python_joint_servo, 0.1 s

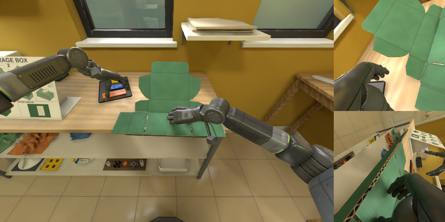R joints 69 39 -65 104 66 -50 -45, 561 -61 818, 58 4 -81, -4 100 2, 51, tips 15 14 124, 19 80 125, 4 80 125, -12 80 122, -28 82 109. L joints 108 43 -96 68 107 -57 -19, 657 245 917, 0 0 -100, -76 65 0, 96, tips 15 12 123, 21 -106 124, 4 -107 125, -13 -107 122, -28 -104 102. Torso joints 190. Base. Head 0 35. Camera 157 1 1277, 72 0 -69, 0 -100 0
right.servo_j([1.204, 0.683, -1.130, 1.818, 1.150, -0.872, -0.788])
right.gripper.move(0.051)
right.move_thumb(0.015, 0.014, 0.124)
right.move_index(0.019, 0.080, 0.125)
right.move_middle(0.004, 0.080, 0.125)
right.move_ring(-0.012, 0.080, 0.122)
right.move_little(-0.028, 0.082, 0.109)
left.servo_j([1.879, 0.749, -1.678, 1.183, 1.873, -0.996, -0.332])
left.gripper.move(0.096)
left.move_thumb(0.015, 0.012, 0.123)
left.move_index(0.021, -0.106, 0.124)
left.move_middle(0.004, -0.107, 0.125)
left.move_ring(-0.013, -0.107, 0.122)
left.move_little(-0.028, -0.104, 0.102)
torso.move(0.190)
base.move(0.000, 0.000, 0.000)
head.move(0.002, 0.612)

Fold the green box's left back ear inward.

right.servo_j([1.204, 0.677, -1.140, 1.806, 1.141, -0.884, -0.786])
right.move_index(0.023, 0.079, 0.126)
left.servo_j([1.880, 0.747, -1.677, 1.180, 1.874, -0.998, -0.333])
left.move_index(0.021, -0.106, 0.125)
